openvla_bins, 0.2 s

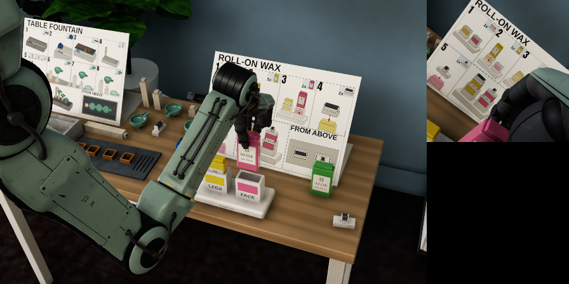R 84 -12 1165, 5 77 64, 39 -60 69, 18, tips 20 38 148, 31 75 150, 8 75 150, -13 51 67. Camera 967, -6 -77 -64

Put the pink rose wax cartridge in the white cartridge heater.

131 140 135 128 128 128 6 128 128 128 128 128 128 128 128 128 128 128 128
